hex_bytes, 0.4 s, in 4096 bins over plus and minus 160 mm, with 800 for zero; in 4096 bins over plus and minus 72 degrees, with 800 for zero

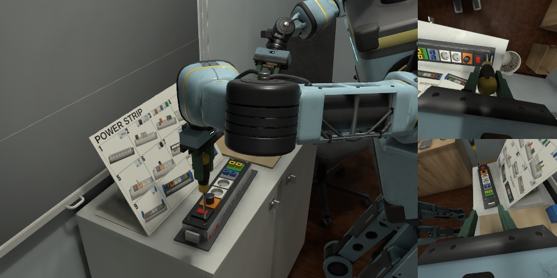R 160 503 1186, -37 62 -70, -89 0 46, 46. L -25 532 757, 0 100 -1, -52 -1 -85, 33. Base. Camera 753, -1 51 86, 100 2 0

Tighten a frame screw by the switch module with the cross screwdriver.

8008008008008008009527FC7F980980380C2E9FFF800800800
